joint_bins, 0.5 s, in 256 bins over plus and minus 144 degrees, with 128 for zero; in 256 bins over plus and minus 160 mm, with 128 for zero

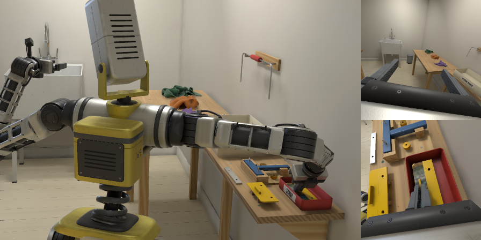R joints 75 110 -97 100 -55 42 -57, 342 -521 861, 55 27 -79, 44 -90 0, 5. L joints 0 57 61 136 -116 75 15, 372 442 1212, 99 10 -7, 10 -99 -6, 110. Torso joints 358. Base. Camera -1228 -519 1495, 93 25 -26, 27 -96 4

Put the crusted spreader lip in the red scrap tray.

128 127 126 127 129 126 126 1 128 128 128 128 128 128 128 255 128 128 128 128
